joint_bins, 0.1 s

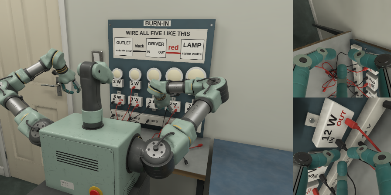R joints 120 27 -105 112 -144 91 68, 603 -95 200, 77 -2 -63, -63 8 -77, 15, tips 0 -12 143, 15 9 145, -15 9 145. L joints 138 72 -100 107 -122 113 19, 469 422 275, 55 0 -83, 77 37 51, 24, tips 0 20 146, 17 -10 147, -17 -10 147. Torso joints 198. Base. Camera -505 -367 583, 91 32 -28, 34 -94 2

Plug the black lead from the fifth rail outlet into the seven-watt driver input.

130 129 135 127 140 140 137 39 128 127 128 128 129 128 128 128 128 128 128 128 128 128 128 128 43 128 128 128 128 128 128 128 128 128 128 128 128 128
